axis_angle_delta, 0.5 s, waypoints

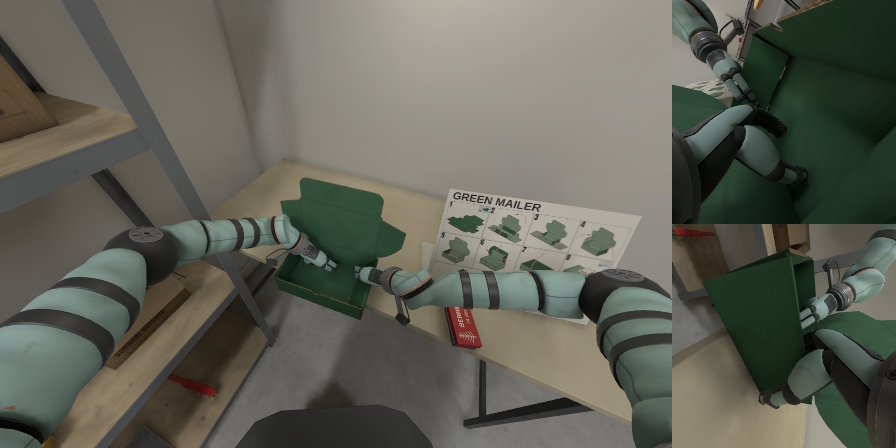R 482 -122 39, 53 -15 -83, 40 91 9, 48, tips 12 6 105, 18 68 105, 3 63 106. L 539 19 15, 27 -15 -95, 43 90 -2, 57, tips 11 -6 104, 16 -75 104, 3 -75 105. Base. Head -3 39. Camera 130 -4 613, 71 -4 -71, -5 -100 1

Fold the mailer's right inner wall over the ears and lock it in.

right position: 0.1 -0.7 -0.8; rotation: -0.97 0.23 -0.11 4.3; gripper: 2.4; thumb: 0.1 1.5 -0.1; index: 0.0 -1.2 -0.1; middle: 0.1 -0.9 -0.2
left position: 0.1 0.1 -0.9; rotation: 0.91 -0.39 0.09 0.9; gripper: 5.8; thumb: 0.2 0.1 0.0; index: 0.2 0.0 0.1; middle: 0.0 0.0 0.0
base: 0.0 0.0 0.0
